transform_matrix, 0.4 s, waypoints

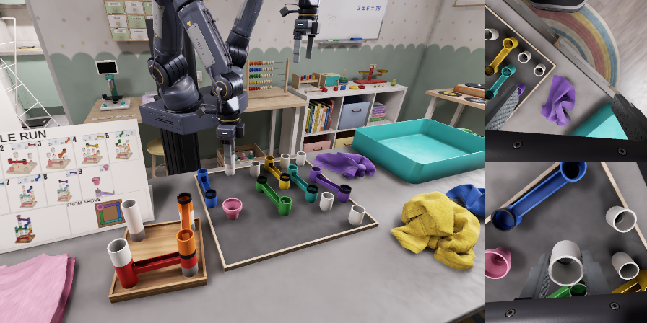R 376 -288 914, 0 1 -100, -40 92 1, 35. L 431 100 1178, 0 0 -100, 0 100 0, 110. Base. Camera 794 -842 1298, -48 72 -50, 83 56 1
right matrix: -0.919 -0.395 0.002 0.376 -0.395 0.918 0.010 -0.288 -0.005 0.008 -1.000 0.914; gripper: 0.035
left matrix: -1.000 0.000 0.000 0.431 0.000 1.000 0.000 0.100 0.000 0.000 -1.000 1.178; gripper: 0.110
base: 0.000 0.000 0.000

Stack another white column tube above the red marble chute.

right matrix: -0.989 -0.146 0.007 0.385 -0.146 0.989 0.004 -0.427 -0.008 0.003 -1.000 0.956; gripper: 0.030
left matrix: -1.000 0.000 0.000 0.431 0.000 1.000 0.001 0.099 0.000 0.001 -1.000 1.178
